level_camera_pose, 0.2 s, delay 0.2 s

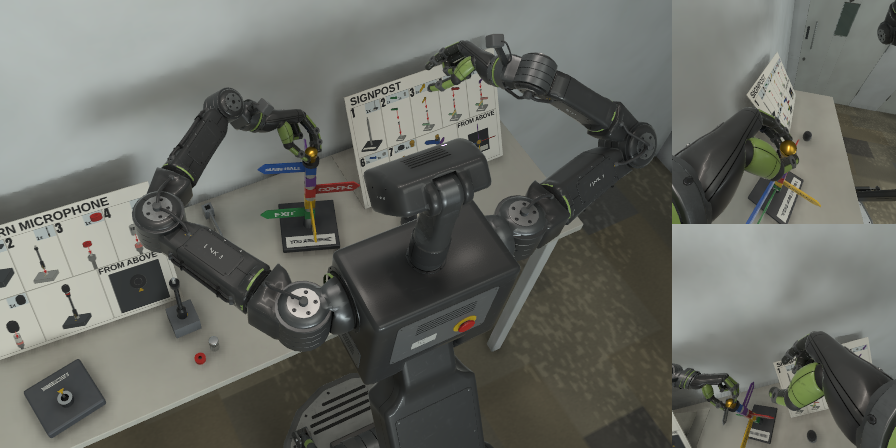R 246 1092 1093, -77 64 -1, -1 0 100, 26, tips 15 18 124, 15 76 126, 6 43 74, -10 40 66, -21 39 60. L 6 1295 1054, 54 75 -40, -59 0 -81, 18, tips 20 -29 124, 24 -64 125, 5 -61 124, -10 -43 56, -22 -42 51. Base. Camera 1590, 4 83 56, 100 -5 0
R561773523423564499499500600026t500500500i500500500m500500500r500500500l500500500 L501824513554575460441500419018t500500500i500500500m500500500r500500500l500500500 B500500500

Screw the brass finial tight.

R562773523423564499498500600026 L502824513538574445418500442003t495468486i497518493m501509496r500499500l501501501
